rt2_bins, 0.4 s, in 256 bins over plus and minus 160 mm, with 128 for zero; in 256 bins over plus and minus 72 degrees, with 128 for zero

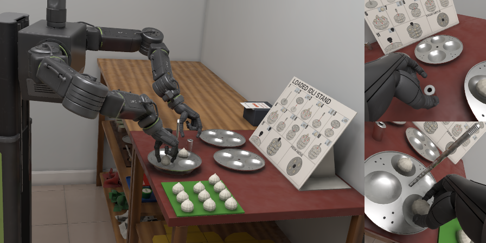R 460 -194 44, 0 0 -100, 99 14 0, 18, tips 13 17 104, 13 58 105, 5 37 56, -8 34 50, -18 34 45. L 537 1 62, 6 -47 -88, -99 -14 0, 27, tips 13 -12 104, 13 -66 105, 5 -37 63, -8 -34 56, -18 -33 50. Base. Camera 463 -1672 703, 2 94 -33, 100 1 9

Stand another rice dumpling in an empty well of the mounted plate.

0 127 128 128 128 129 128 247 128 129 128 128 127 128 128 128 128 127 129 127 128 128 128 128 128 128 128 128 128 171 128 128 128 128 128 128 128 128 128 128 128 128 128 128 128 128 128 128
